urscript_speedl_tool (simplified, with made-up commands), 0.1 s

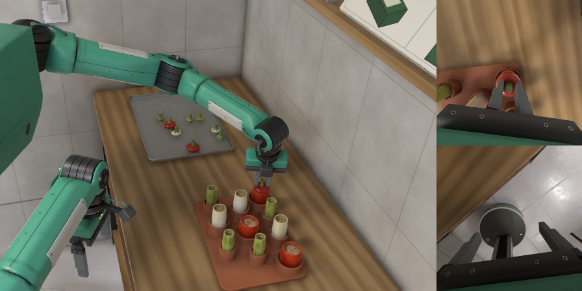R -229 814 752, 0 100 0, -19 0 -98, 110. L 171 905 1126, 0 97 26, 100 1 -5, 22. Base. Camera 1854, 3 57 82, 100 -5 0

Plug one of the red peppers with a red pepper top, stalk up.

right: speedl(in_tool([0.000, 0.000, 0.000, 0.00, 0.00, 0.00]), a=5)
right: rq_move(0)
left: speedl(in_tool([0.000, 0.000, 0.000, 0.00, 0.00, 0.00]), a=5)
left: rq_move(205)
set_base([0.000, 0.000, 0.00])
